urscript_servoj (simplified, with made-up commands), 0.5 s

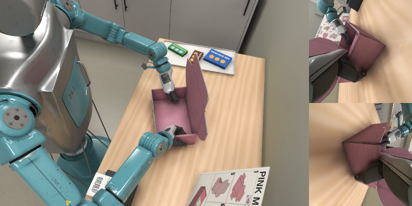R joints 47 40 -62 105 40 -42 -47, 534 -114 25, 69 -8 -72, 0 99 -12, 3, tips 14 42 124, 20 60 123, 4 60 123. L joints 38 35 -43 104 53 -59 -47, 508 126 20, 41 7 -91, -14 99 1, 6, tips 16 -41 123, 20 -61 122, 4 -63 123. Torso joints 303. Base. Camera 419 -512 848, 0 58 -81, 100 0 0
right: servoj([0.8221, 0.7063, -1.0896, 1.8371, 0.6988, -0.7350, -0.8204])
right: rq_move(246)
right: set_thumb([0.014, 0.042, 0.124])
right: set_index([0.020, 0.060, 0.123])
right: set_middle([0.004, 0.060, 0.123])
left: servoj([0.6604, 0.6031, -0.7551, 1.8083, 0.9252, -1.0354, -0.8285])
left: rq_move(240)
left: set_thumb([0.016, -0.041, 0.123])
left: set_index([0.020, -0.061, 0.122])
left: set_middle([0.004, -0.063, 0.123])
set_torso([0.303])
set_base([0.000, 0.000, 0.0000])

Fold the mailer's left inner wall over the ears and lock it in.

right: servoj([0.8097, 0.6991, -1.0984, 1.8214, 0.6836, -0.7244, -0.8239])
right: rq_move(255)
right: set_thumb([0.019, 0.074, 0.107])
right: set_index([0.020, 0.049, 0.118])
right: set_middle([0.005, 0.054, 0.121])
left: servoj([0.6166, 0.6375, -0.7151, 1.8020, 1.0326, -0.9410, -0.9029])
left: rq_move(255)
left: set_thumb([0.019, -0.069, 0.109])
left: set_index([0.020, -0.052, 0.119])
left: set_middle([0.005, -0.058, 0.122])
set_base([0.000, 0.000, 0.0002])
